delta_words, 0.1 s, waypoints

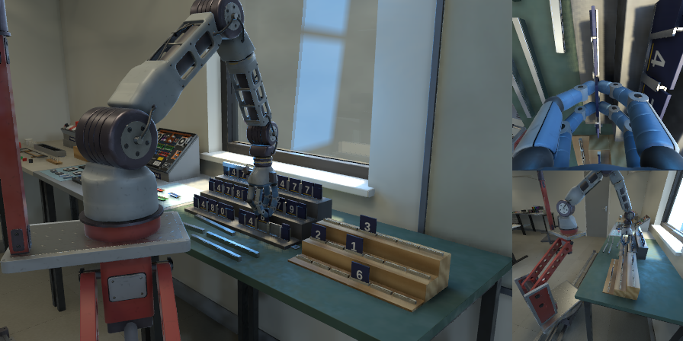R 22 435 1347, 1 100 -2, 73 0 68, 0, tips 18 -8 146, 18 6 146, -18 6 146, -18 -8 145. Base. Camera 516, 0 22 98, 100 0 0

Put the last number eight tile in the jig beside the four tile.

R right 1 down 14 near 2 tipaway 1 tipleft 1t500510496i500486494m500485493r500515493 B500500500
